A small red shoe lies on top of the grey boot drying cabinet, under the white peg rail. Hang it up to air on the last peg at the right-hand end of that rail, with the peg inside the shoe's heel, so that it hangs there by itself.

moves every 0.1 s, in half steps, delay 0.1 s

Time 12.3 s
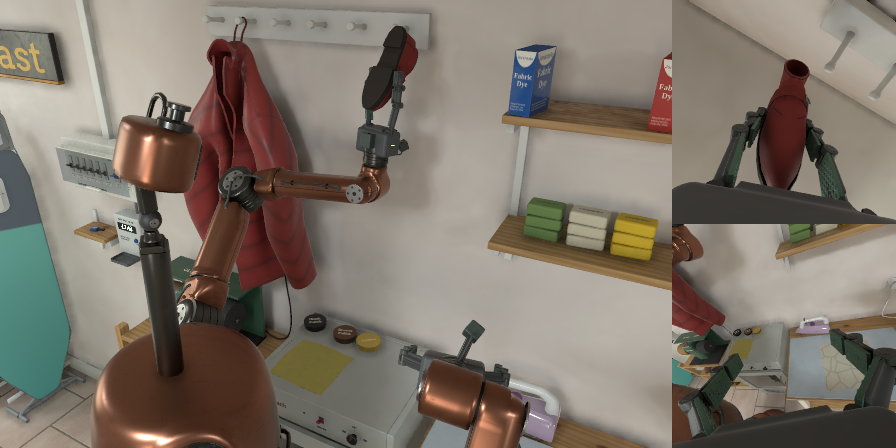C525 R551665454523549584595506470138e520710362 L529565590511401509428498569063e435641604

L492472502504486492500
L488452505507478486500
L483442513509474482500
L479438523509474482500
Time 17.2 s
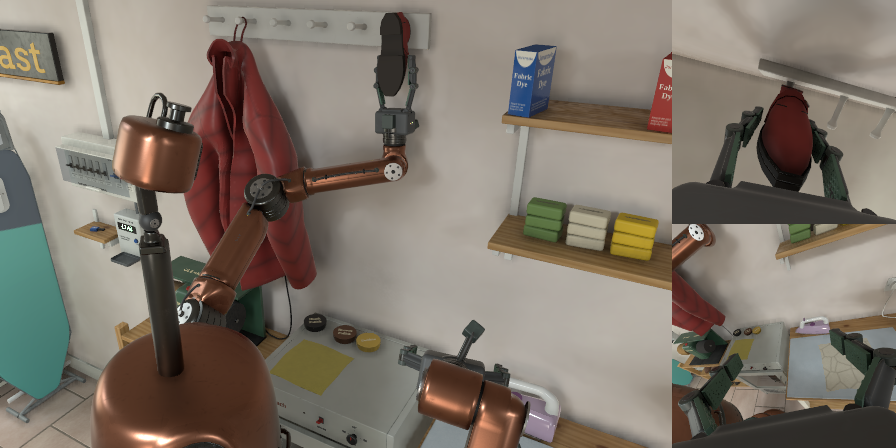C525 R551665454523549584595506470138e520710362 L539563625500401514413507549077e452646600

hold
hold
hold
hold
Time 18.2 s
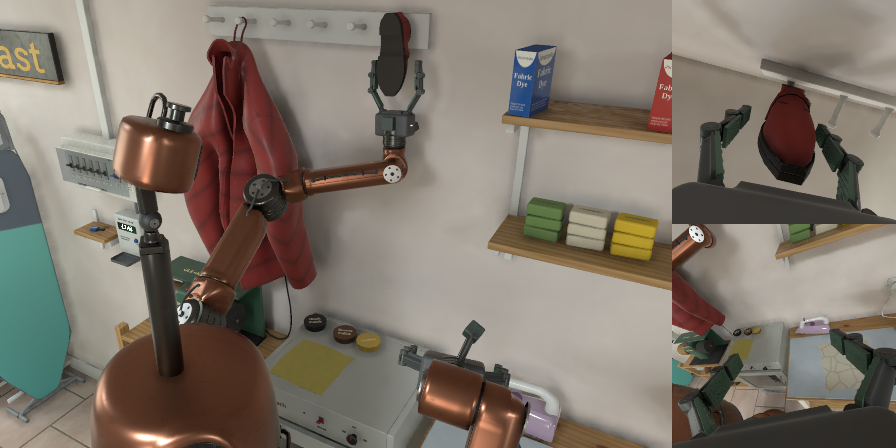C525 R551665454523549584595506470138e520710362 L539565624501401515413506549108e451646601

L476588455e467512526
L473592447e467512524
L469594440e471514523
L467592438e475512519
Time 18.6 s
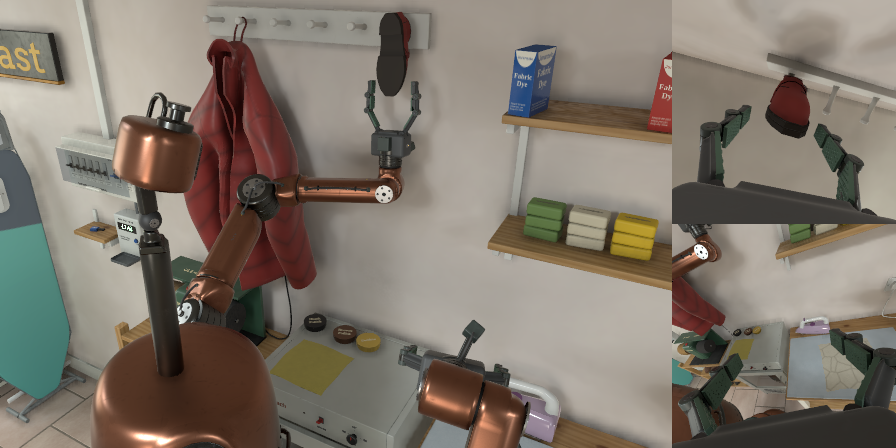C525 R551665454523549584595506470138e520710362 L536578617502401516413506549108e445648606

L467586438e481512515
L469576442
L474558455
L482540467
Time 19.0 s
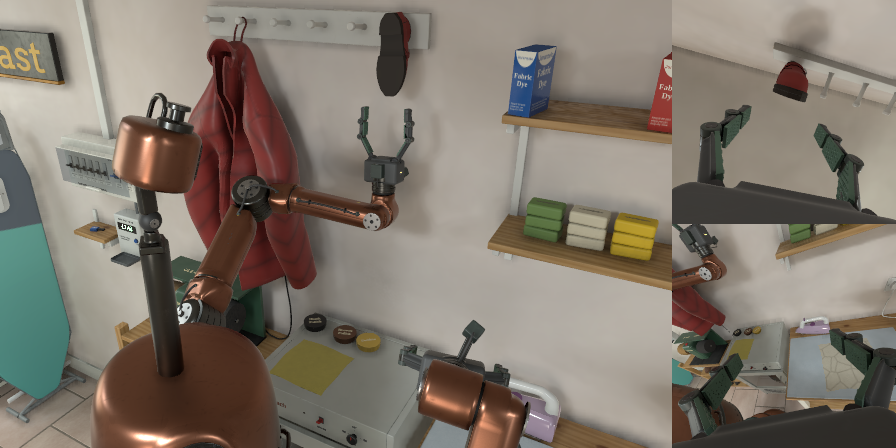C525 R551665454523549584595506470138e520710362 L531592607502401516413506549108e441650609

hold
hold
L498502496
hold
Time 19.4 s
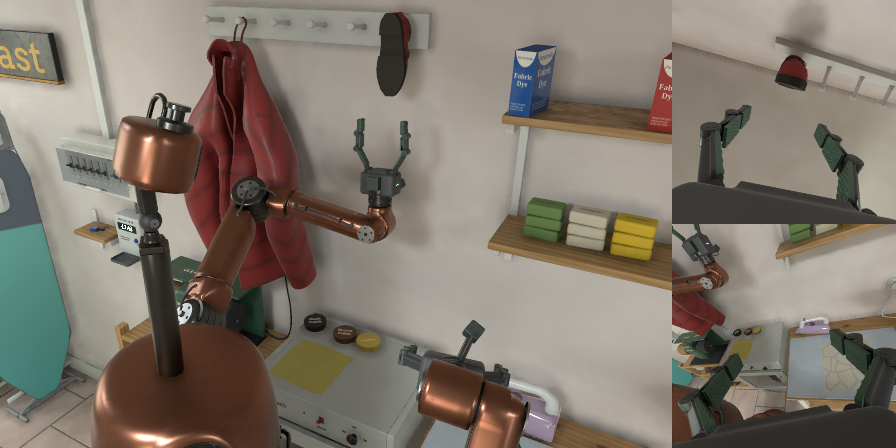C525 R551665454523549584595506470138e520710362 L529597603502401516413506549108e440651609

hold
hold
hold
hold
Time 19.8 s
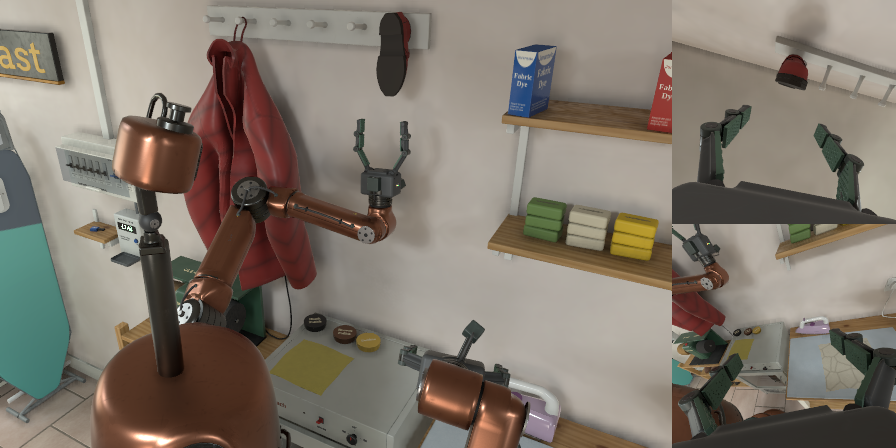C525 R551665454523549584595506470138e520710362 L529598603501401515413506549108e441651609

hold
hold
hold
hold
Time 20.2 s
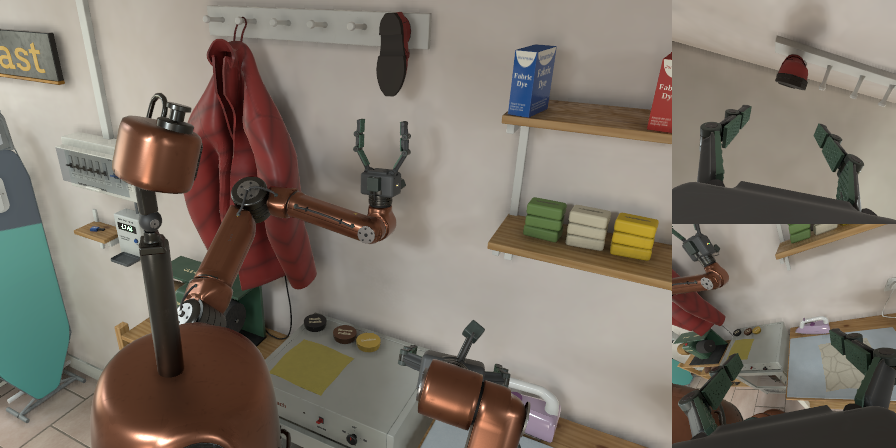C525 R551665454523549584595506470138e520710362 L529598603501401515413506549108e441651609

done
